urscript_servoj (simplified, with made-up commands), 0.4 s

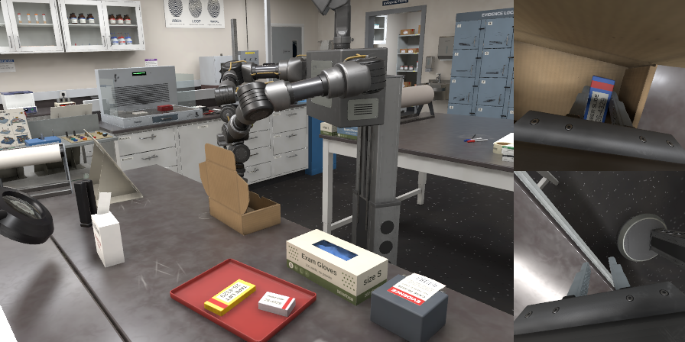R joints 92 35 -112 113 -70 -7 74, 461 -243 132, 0 0 -100, -100 -4 0, 34. L joints 83 1 -122 85 -62 -18 18, 520 72 33, 22 9 -97, 37 -93 0, 35. Torso joints 938. Base. Camera 709 1490 582, -20 -94 -28, -98 21 -4
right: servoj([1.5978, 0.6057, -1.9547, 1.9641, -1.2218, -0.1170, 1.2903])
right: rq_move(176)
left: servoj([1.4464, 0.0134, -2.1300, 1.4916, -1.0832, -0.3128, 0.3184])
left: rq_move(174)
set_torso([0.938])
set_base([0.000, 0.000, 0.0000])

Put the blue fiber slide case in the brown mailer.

right: servoj([1.5974, 0.6047, -1.9548, 1.9626, -1.2218, -0.1164, 1.2900])
left: servoj([1.4195, 0.0173, -2.1402, 1.4639, -1.0534, -0.3241, 0.2894])
left: rq_move(139)
set_base([0.000, 0.000, -0.0001])
